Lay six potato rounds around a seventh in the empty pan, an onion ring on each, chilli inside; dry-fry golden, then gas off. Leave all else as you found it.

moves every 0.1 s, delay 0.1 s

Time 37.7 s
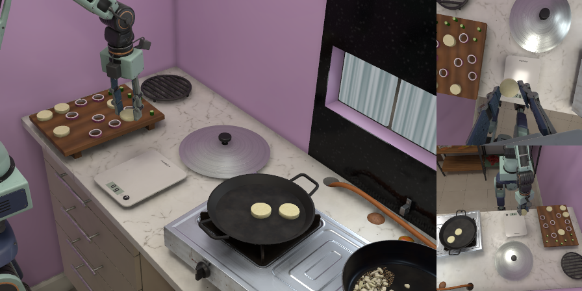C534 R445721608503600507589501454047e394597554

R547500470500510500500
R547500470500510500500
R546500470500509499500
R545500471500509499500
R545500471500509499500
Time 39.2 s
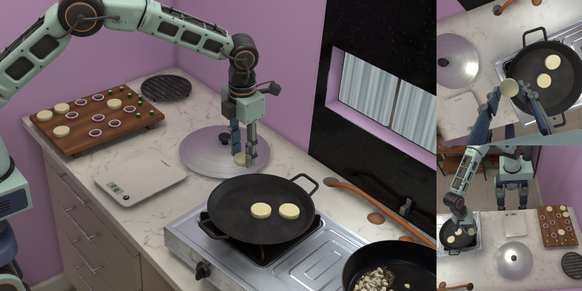C534 R521721558505600504556500417047e435623545

R536513477
R525515485500501499500
R514513492
R506510497
R501505500
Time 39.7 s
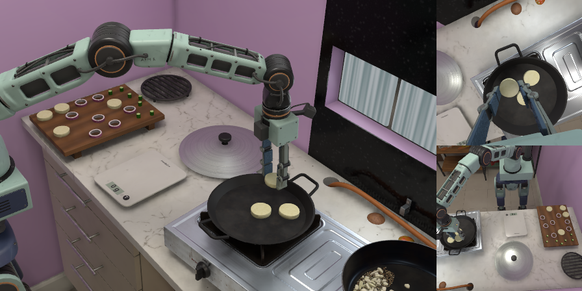C534 R538727547505600503552500414047e448642541

hold
hold
hold
hold
R500509501
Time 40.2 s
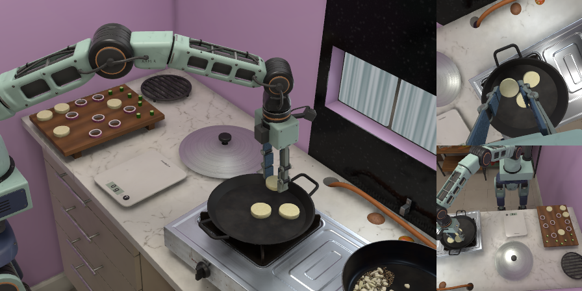C534 R538729547506600503552500414047e448642541

R499518500
R499521500
R500518500
R500513500
R500508500500500500507
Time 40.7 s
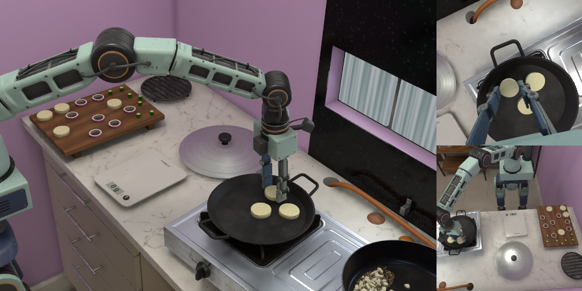C534 R538737547506600503552500414047e449645541

hold
hold
hold
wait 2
R500491500
R498480502
